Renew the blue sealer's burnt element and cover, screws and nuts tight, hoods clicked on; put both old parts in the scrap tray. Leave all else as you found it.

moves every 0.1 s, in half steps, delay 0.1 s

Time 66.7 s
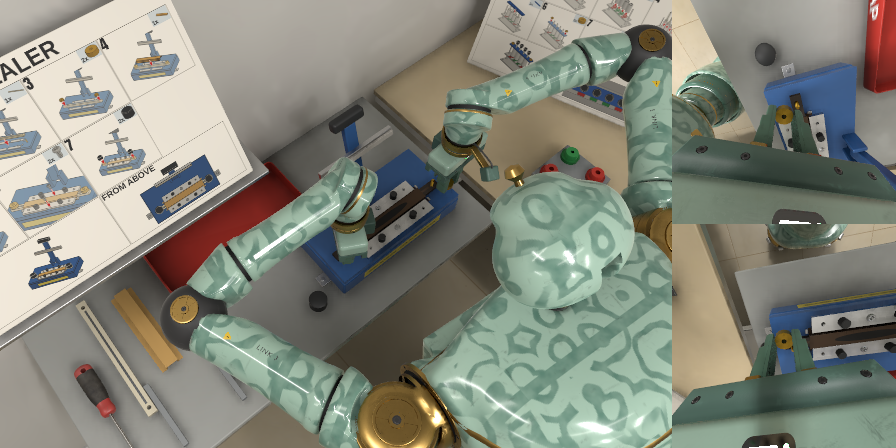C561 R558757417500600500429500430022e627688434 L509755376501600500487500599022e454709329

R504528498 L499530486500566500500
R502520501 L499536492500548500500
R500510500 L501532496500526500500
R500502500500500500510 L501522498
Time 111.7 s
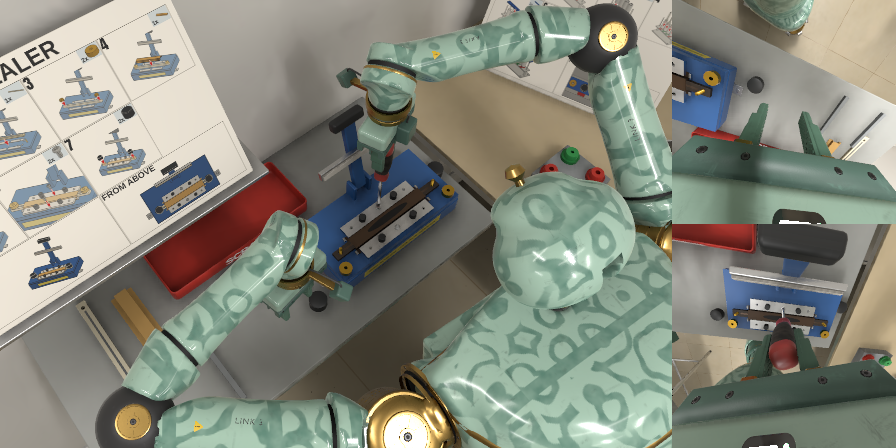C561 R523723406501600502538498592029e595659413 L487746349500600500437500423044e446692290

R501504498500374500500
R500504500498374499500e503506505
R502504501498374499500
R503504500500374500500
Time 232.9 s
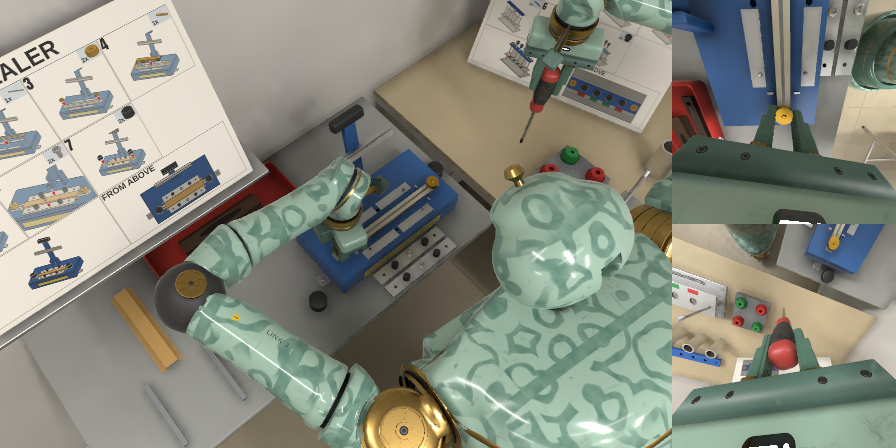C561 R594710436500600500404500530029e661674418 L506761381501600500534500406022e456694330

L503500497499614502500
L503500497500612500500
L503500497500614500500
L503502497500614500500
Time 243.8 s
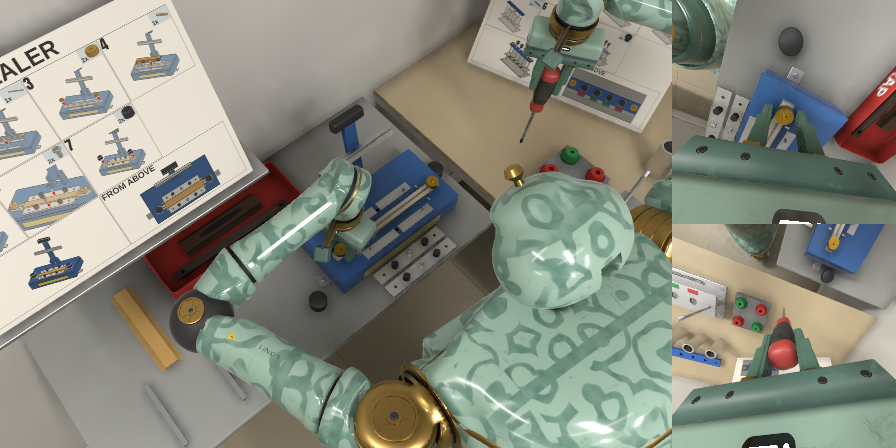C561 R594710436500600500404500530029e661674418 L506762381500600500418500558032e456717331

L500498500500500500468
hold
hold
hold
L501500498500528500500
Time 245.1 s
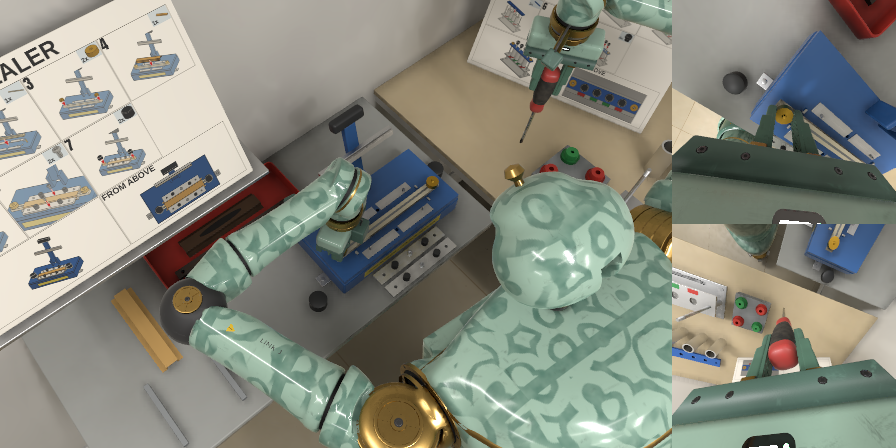C561 R594710436500600500404500530029e661674418 L506762381500600500549500587022e455706330

L501500498502624501500
L501500498502624501500
L501500498500624500500
L501500498499624502500
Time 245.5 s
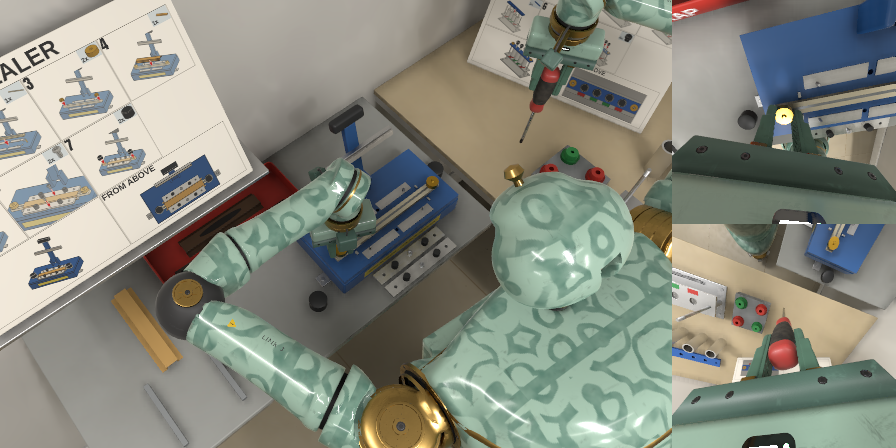C561 R594710436500600500404500530029e661674418 L506762381501600500599499516022e455700330

L501500498500624503500
L501500498502624501500
L501500498500624500500
L501500498500624500500
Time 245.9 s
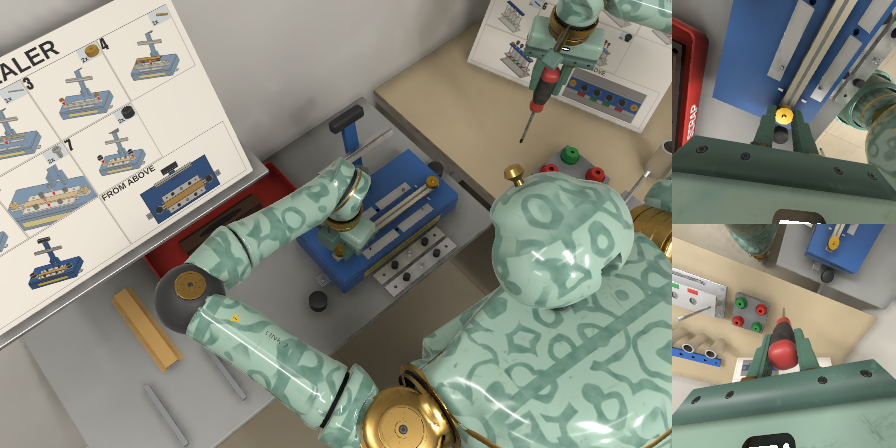C561 R594710436500600500404500530029e661674418 L506762381501600500574499433022e456695330

L503500500500624500500
L503500500500624500500
L501500498500624500500
L501500498502624501500
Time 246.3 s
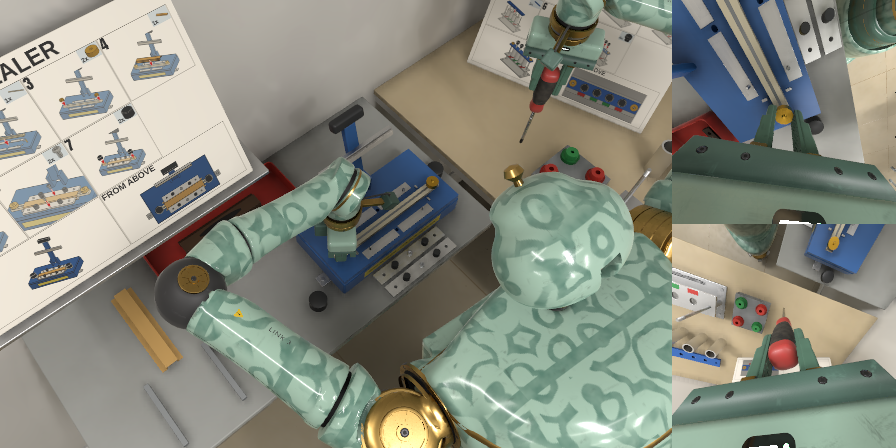C561 R594710436500600500404500530029e661674418 L506762381501600499494499400022e457691330

L501500498502624501500
L503500497500624500500
L503500497499624502500
L503500497499598502500
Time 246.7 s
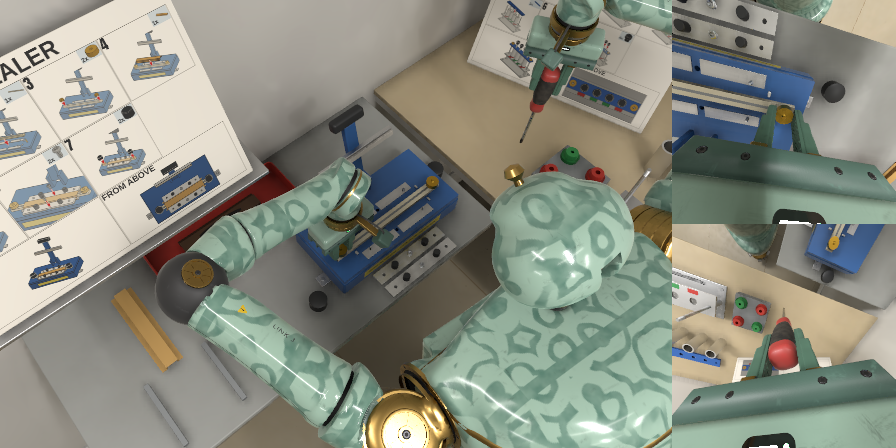C561 R594710436500600500404500530029e661674418 L506762381501600500418500443022e458687330

L503500497500550500500
hold
hold
L503500497500500500510
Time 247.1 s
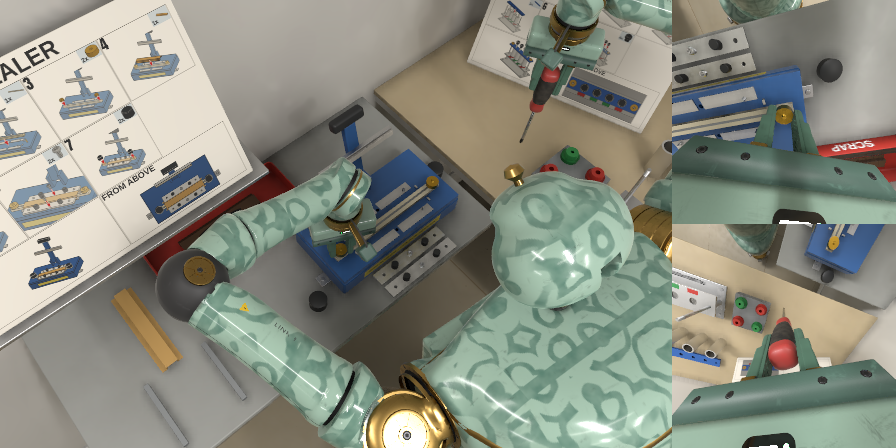C561 R594710436500600500404500530029e661674418 L506762381501600500404500473022e459686330

hold
hold
L500498500
L499498502500490500500
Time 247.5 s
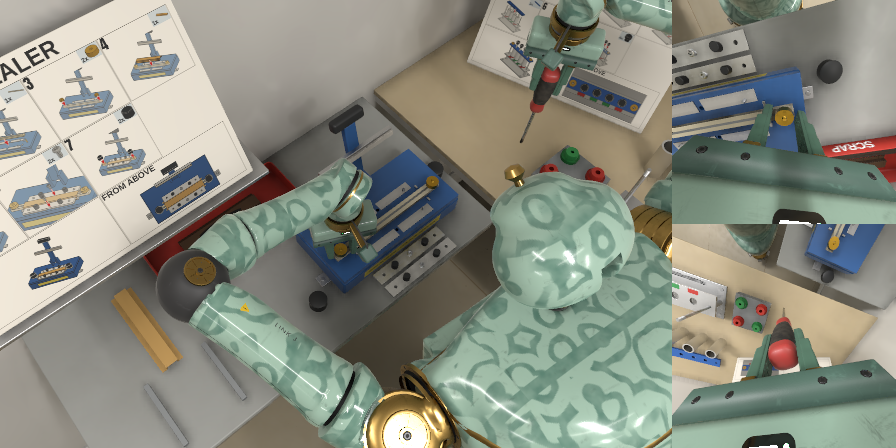C561 R594710436500600500404500530029e661674418 L507762381501600500404500473032e459686330

L500498500500450500500
L501498498500404500500
L500498497500380500500
L498500499500376500500
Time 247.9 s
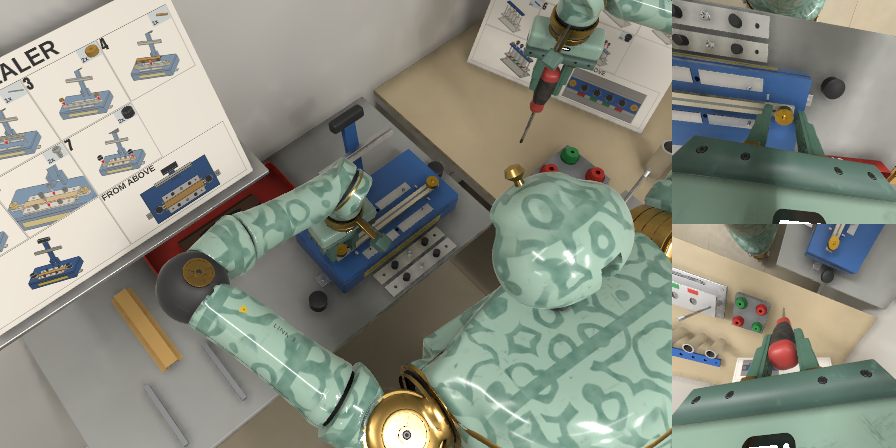C561 R594710436500600500404500530029e661674418 L507762381500600500426500433032e459687330

L500500500500376500500
L500500500500376500500
L501500498500376500500
L501500498500376500500
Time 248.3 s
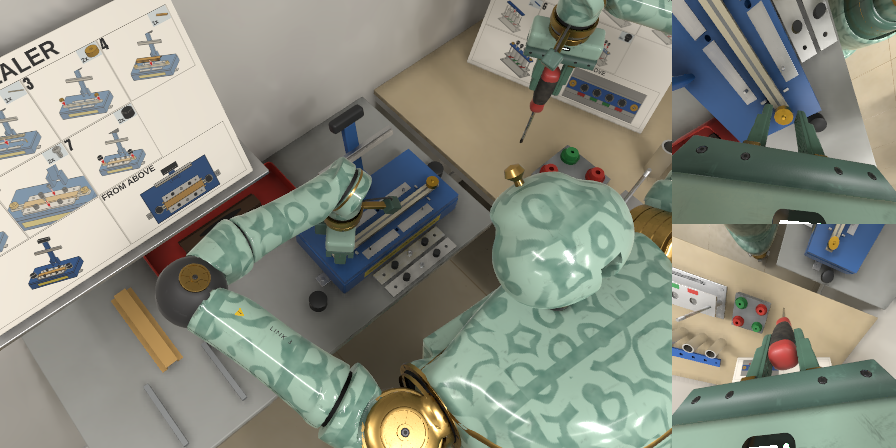C561 R594710436500600500404500530029e661674418 L506762381500600499506499400032e458690330

L501498498501376498500
L500498500500376500500
L500500500500376500500
L500500500500378500500
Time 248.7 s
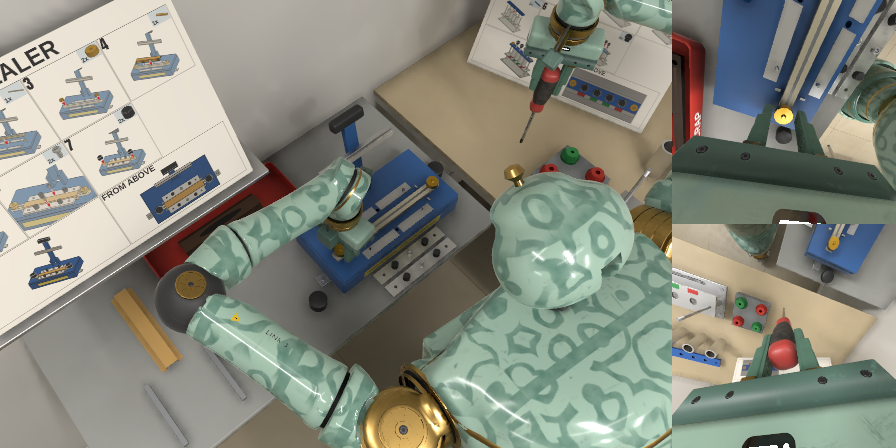C561 R594710436500600500404500530029e661674418 L506762381501600499582499443032e456695330

L500500497500378500500
L501500498500376500500
L501500498502376501500
L500498500500376500500
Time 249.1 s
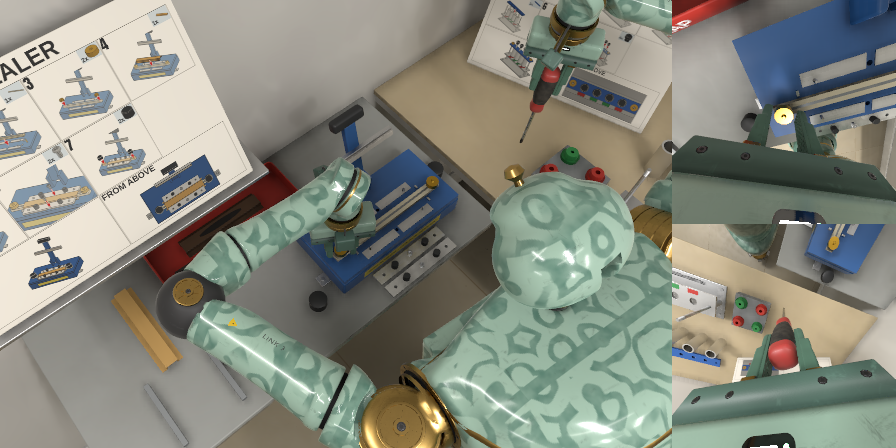C561 R594710436500600500404500530029e661674418 L506762381501600500596499528032e455700330

L500498500500376500500
L500500500500376500500
L501500498500376500500
L501500498500376500500
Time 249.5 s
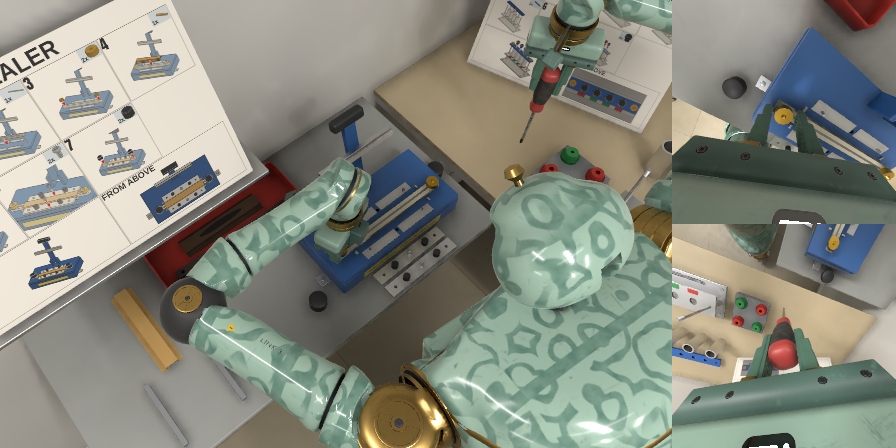C561 R594710436500600500404500530029e661674418 L506762381500600500537500593032e455706330

L500500497500376500500
L501500498500378500500
L500500500500378500500
L500500500500384500500
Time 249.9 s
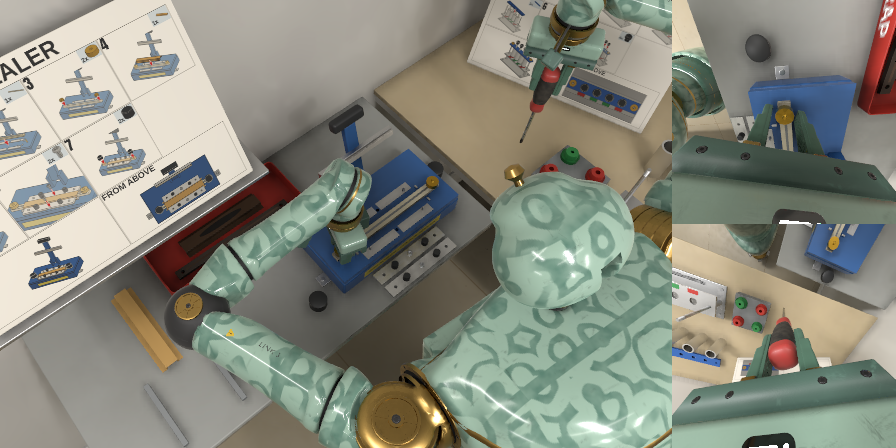C561 R594710436500600500404500530029e661674418 L506762381500600500451500587032e455712330

L501500498500426500500
L501498498500472500500
hold
hold
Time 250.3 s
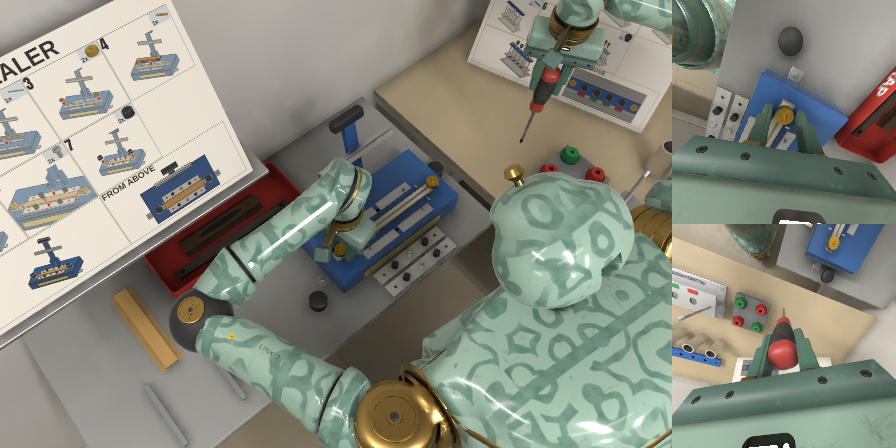C561 R594710436500600500404500530029e661674418 L506762381500600500418500557032e456716331

L501500498500500500468
hold
hold
hold
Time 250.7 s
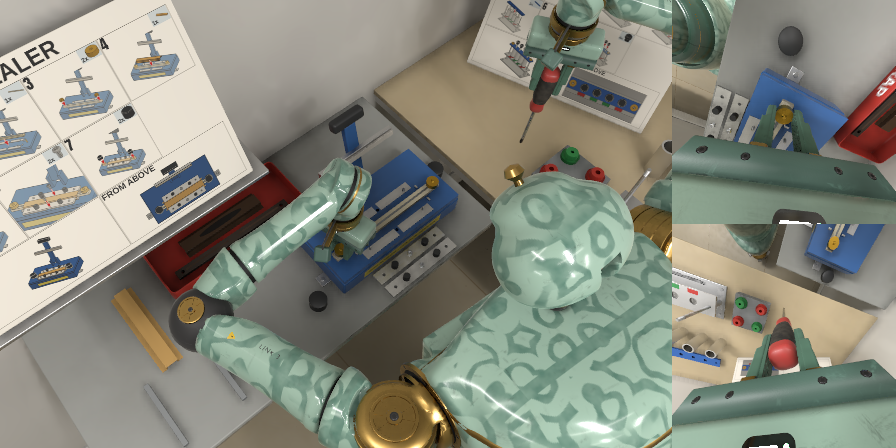C561 R594710436500600500404500530029e661674418 L506762381500600500418500557023e456716331

L500500497500510500500
L500500497500552500500
L501500498500596500500
L501500498500618500500
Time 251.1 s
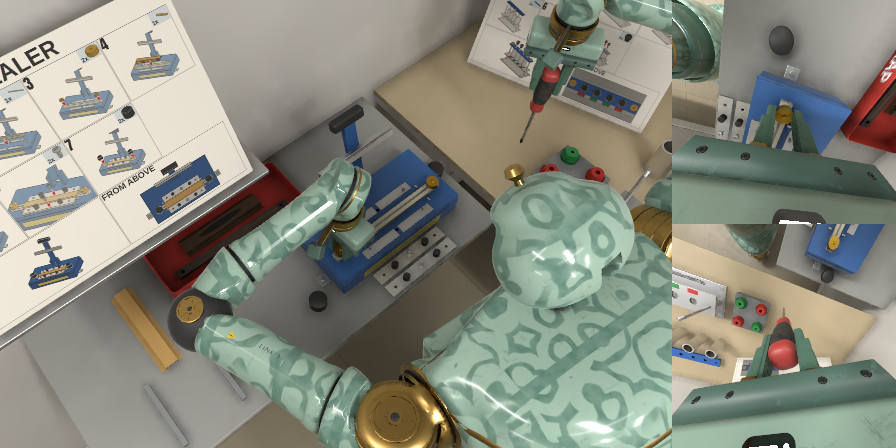C561 R594710436500600500404500530029e661674418 L506762381500600500434500575022e456715330

L501500498500624500500
L500500497499624502500
L500500497500624503500
L501500498502624501500
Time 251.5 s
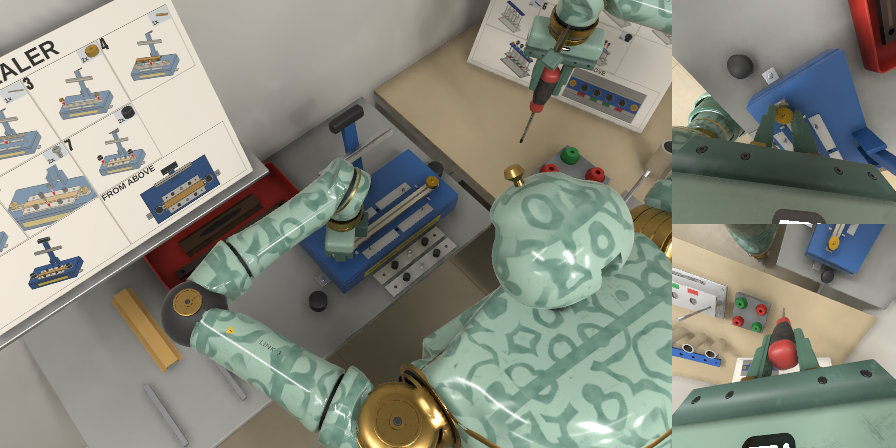C561 R594710436500600500404500530029e661674418 L506762381500600500517500598022e455708330

L501500498500624500500
L501500498500624500500
L501500498500624500500
L501500498502622501500
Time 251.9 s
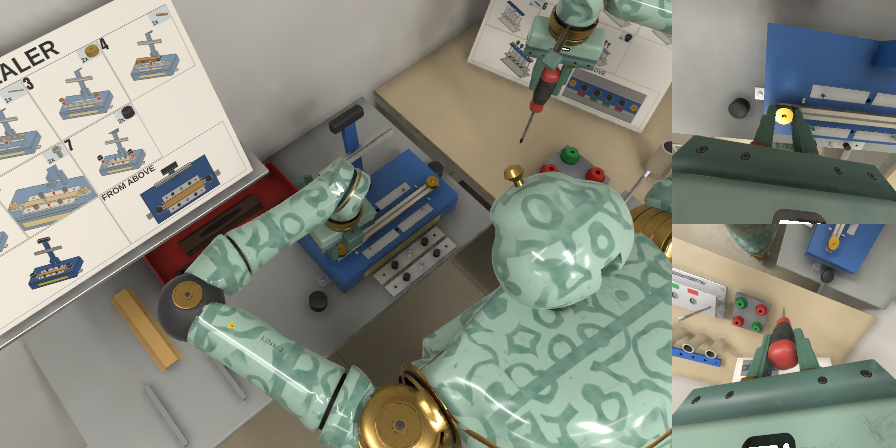C561 R594710436500600500404500530029e661674418 L506762381501600500588499548022e455702330

L501500498502624501500
L501500498500624503500
L501500498499624502500
L501500498499624502500
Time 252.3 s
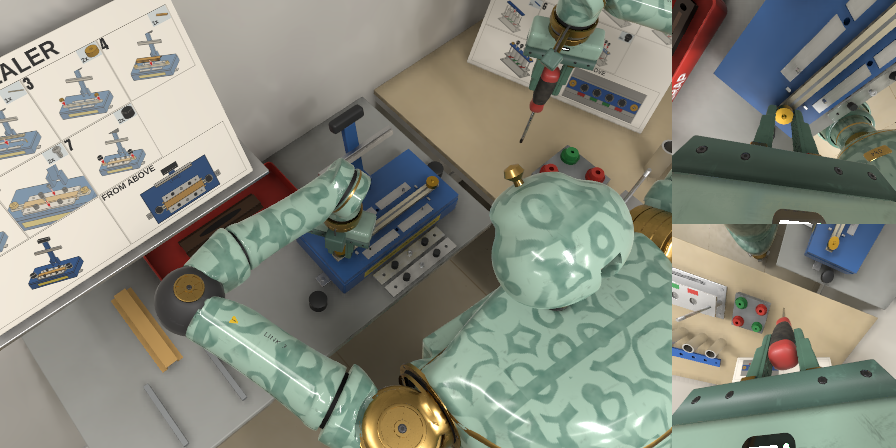C561 R594710436500600500404500530029e661674418 L506762381501600500592499461022e456697330

L501500498500624500500
L501500498500624500500
L501500498500624500500
L501500498500624500500
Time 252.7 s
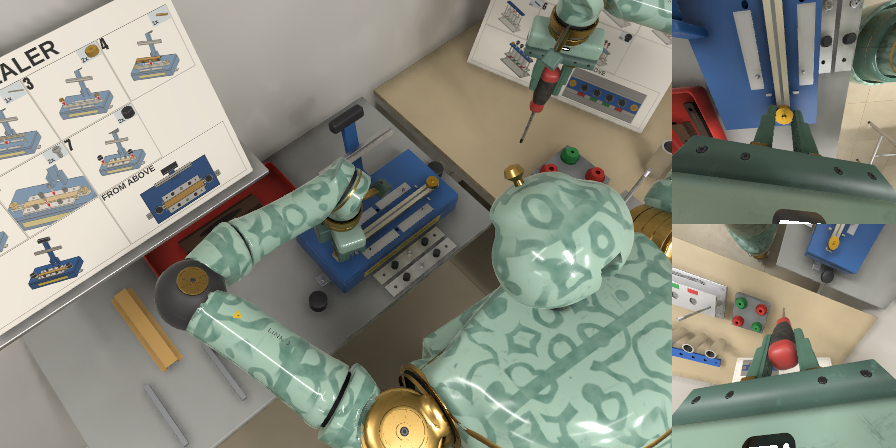C561 R594710436500600500404500530029e661674418 L506762381501600500527499404022e457692330

L501500498500624500500
L501500498502624501500
L501500498502624501500
L501500498500624500500
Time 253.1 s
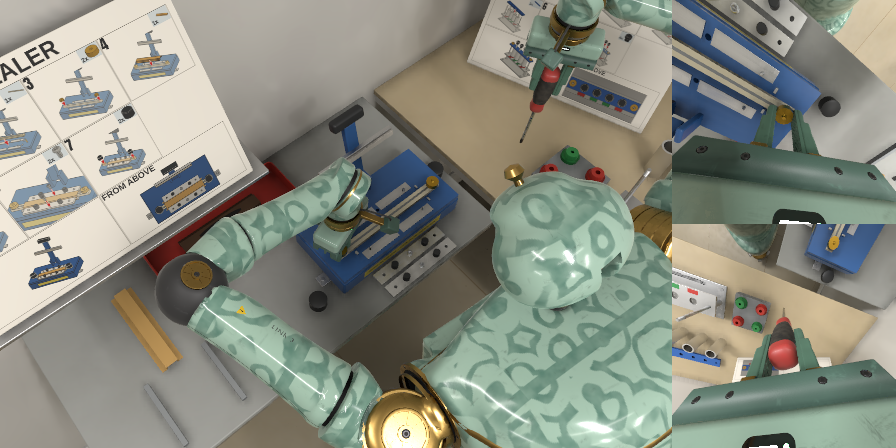C561 R594710436500600500404500530029e661674418 L506762381500600500441500419022e458688330

L503500497499616502500
L503500497499574502500
L501500498499528502500
hold
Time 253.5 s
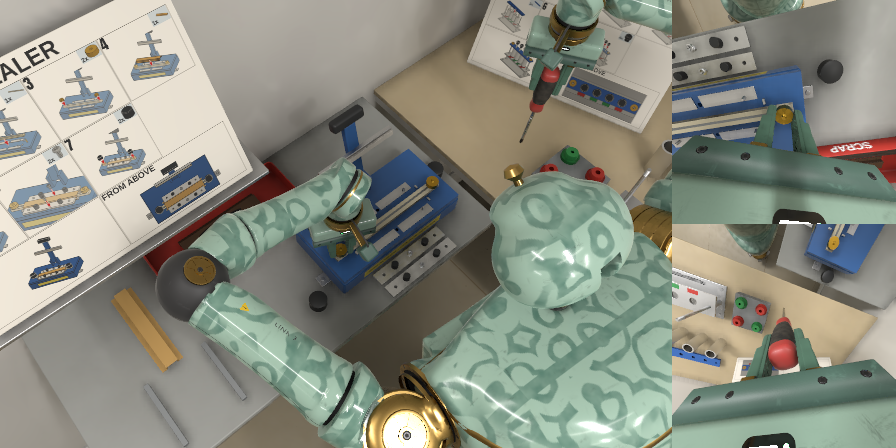C561 R594710436500600500404500530029e661674418 L506762381500600500404500472022e459685331

L501500498500500500500
hold
L501500498500500500510
hold
hold
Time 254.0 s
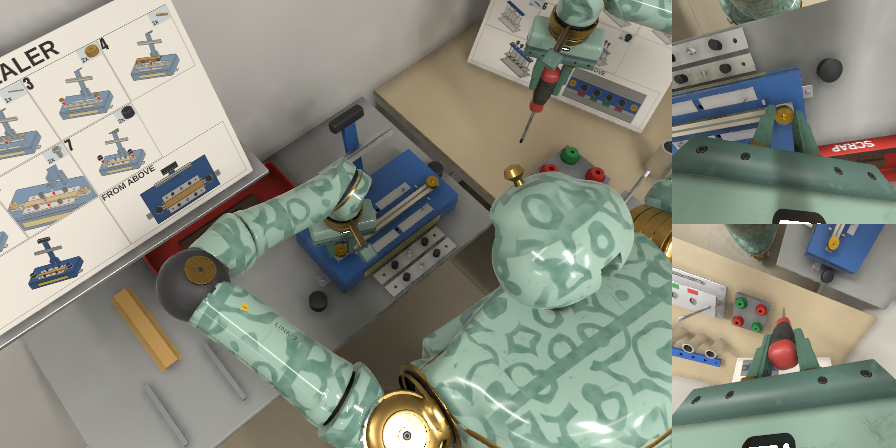C561 R594710436500600500404500530029e661674418 L506762381500600500404500473032e459685331

hold
L501498498500492500500
L501498498500452500500
L498498499500408500500
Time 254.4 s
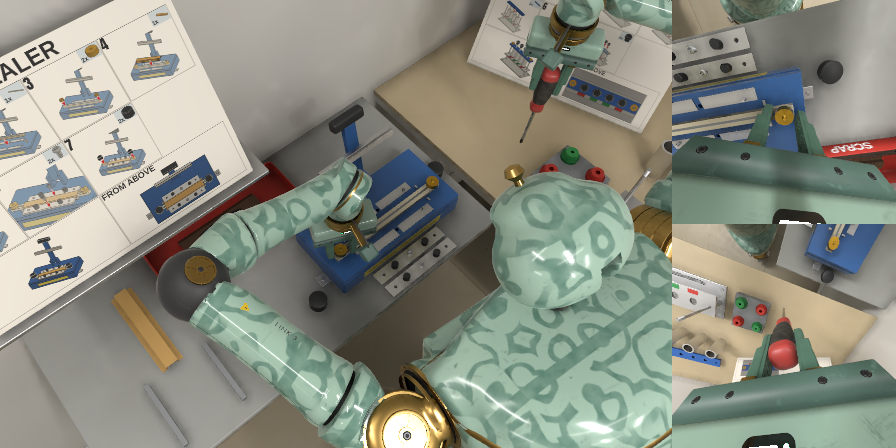C561 R594710436500600500404500530029e661674418 L507762381500600499405500468032e459685331

L498500499500386500500
L500500500500382500500
L501500498500382500500
L501498498500382500500
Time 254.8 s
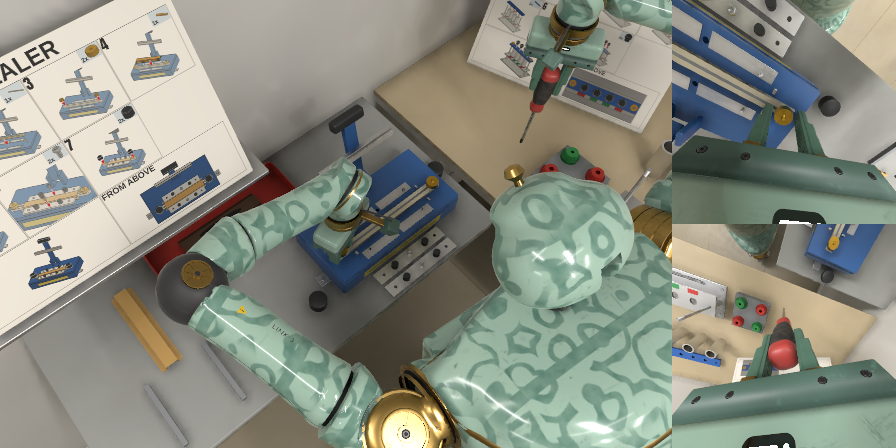C561 R594710436500600500404500530029e661674418 L506762381500600499459499409032e458688331

L501500498500382500500
L500498500503382500500
L500500500502382501500
L500498500500382500500
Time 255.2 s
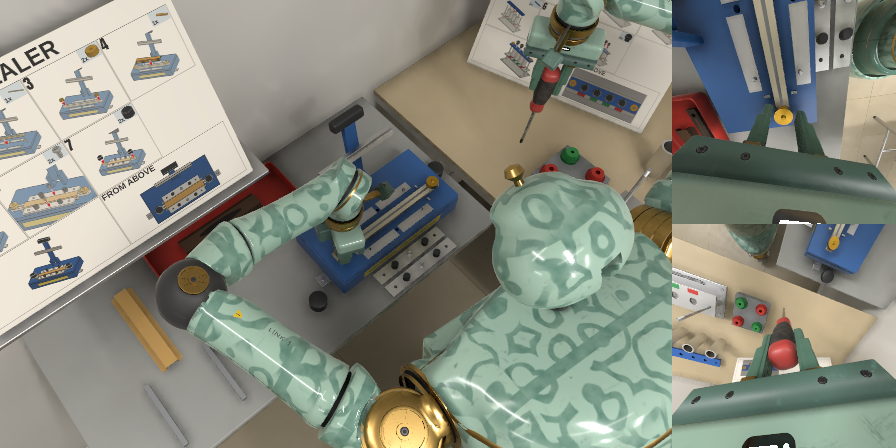C561 R594710436500600500404500530029e661674418 L506762381500600500541500409032e457692330

L501500498501382498500
L500500497501382498500
L501500498500382500500
L500498500500382500500
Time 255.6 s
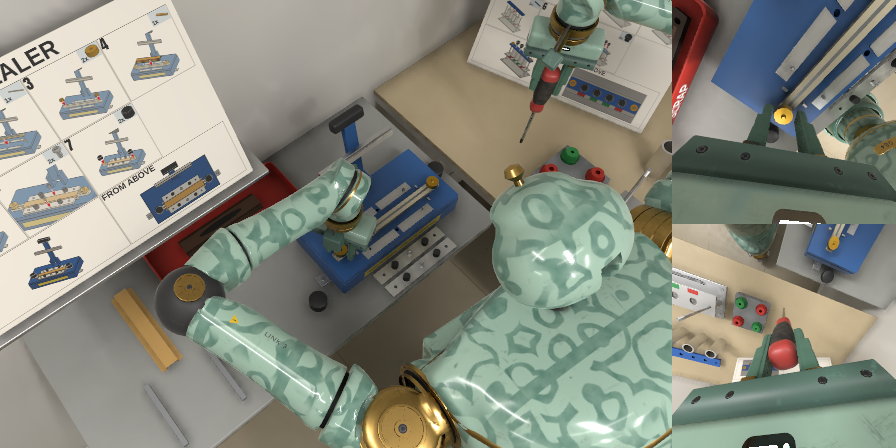C561 R594710436500600500404500530029e661674418 L506762381501600500596499472032e456697330

L500500500500382500500
L501500498500382500500
L501500498500382500500
L501500498500382500500
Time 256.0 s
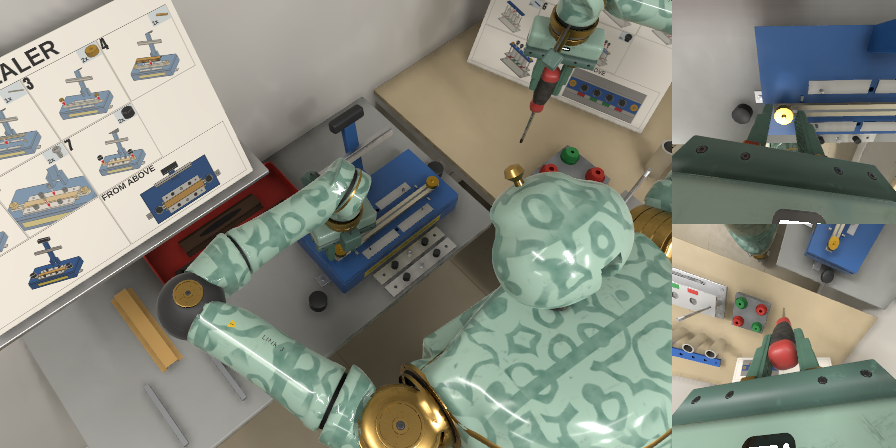C561 R594710436500600500404500530029e661674418 L506762381500600500584500554032e455702330

L500500500500382500500
L500498500500382500500
L501498498500382500500
L500500497500390500500
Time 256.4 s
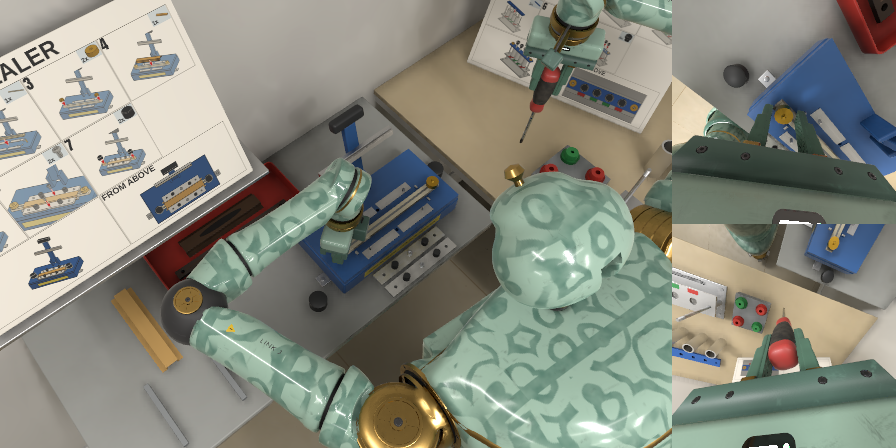C561 R594710436500600500404500530029e661674418 L506762381500600500514500599032e455707330

L500500497500430500500
L500500500500472500500
hold
hold
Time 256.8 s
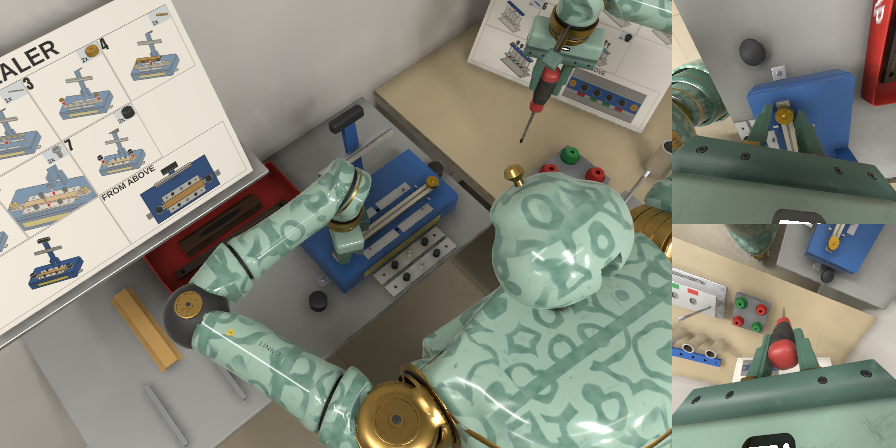C561 R594710436500600500404500530029e661674418 L506762381500600500472500596032e455711330

L501498498500502500468
hold
hold
hold
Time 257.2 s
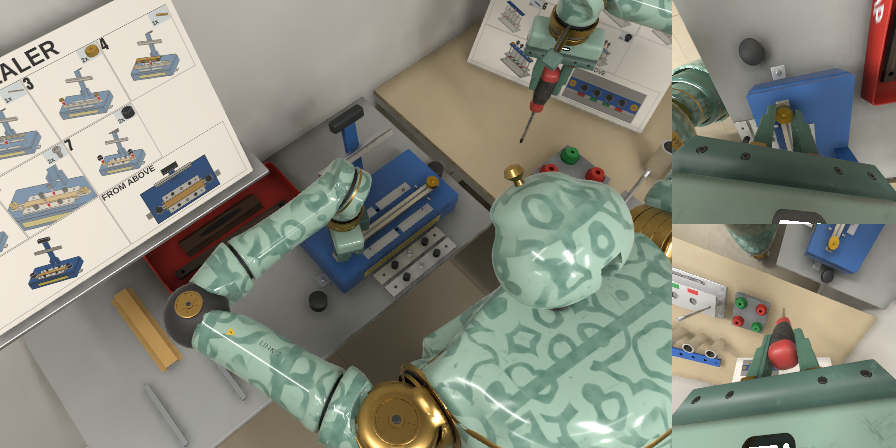C561 R594710436500600500404500530029e661674418 L506762381500600500472500596022e455711330

L500500497500508500500
L500500497500546500500
L500500497500588500500
L501500498500612500500
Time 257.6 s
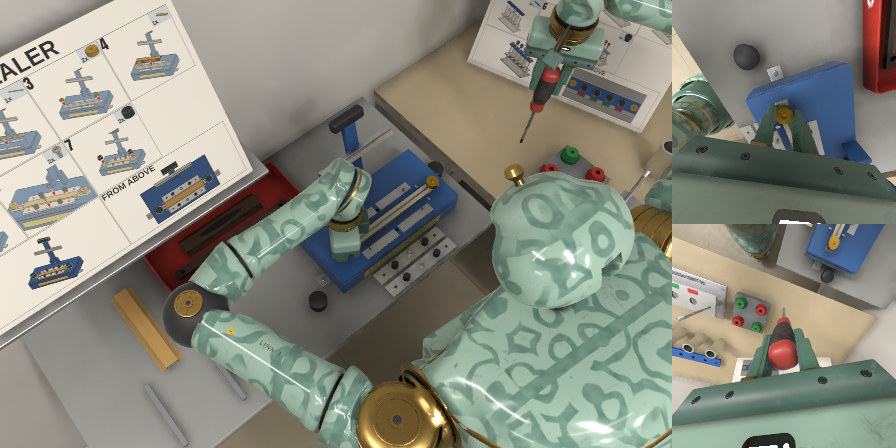C561 R594710436500600500404500530029e661674418 L506762381500600500494500600022e455710330

L501500498500616500500
L501500498500616500500
L500500500500616500500
L500500500502616501500
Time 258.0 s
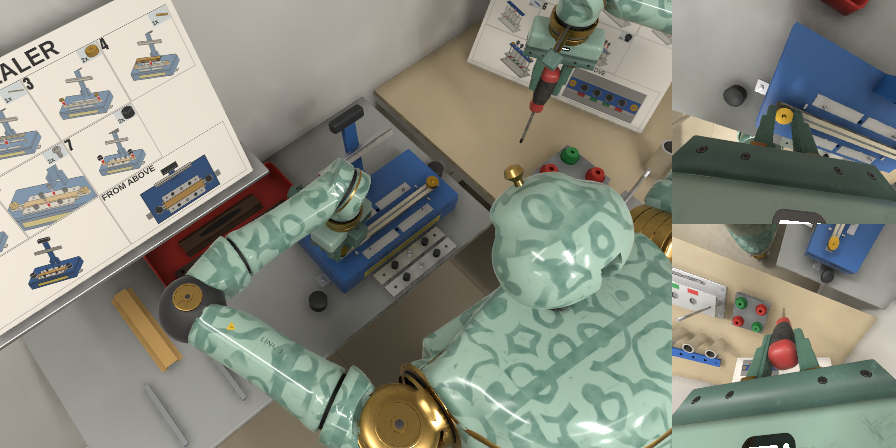C561 R594710436500600500404500530029e661674418 L506762381501600500570500571022e455704330

L500500500502614501500
L500500500502616501500
L501500498502616501500
L501500498502616501500
